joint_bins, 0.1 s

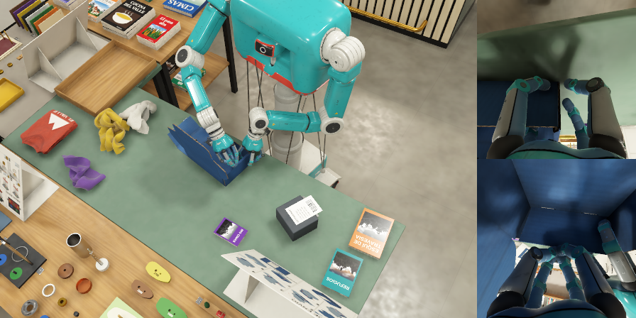R joints 53 12 -67 73 69 -44 -82, 438 112 85, 8 66 -74, -80 49 35, 0, tips 0 -3 122, 5 0 121, 0 5 124, -6 0 124. L joints 3 3 -36 109 -8 -94 -6, 355 112 27, 34 1 -94, -70 67 -24, 33, tips 0 24 121, 22 0 121, 0 -22 121, -22 0 121. Torso joints 544. Base. Camera 994 894 1501, -34 -46 -82, -72 69 -8

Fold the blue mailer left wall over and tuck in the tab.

128 128 128 128 128 128 128 0 128 128 128 128 128 128 128 128 128 128 128 128 128 128 128 128 128 128 128 65 128 133 130 135 128 131 128 121 131 122 128 131 128 128 128 128
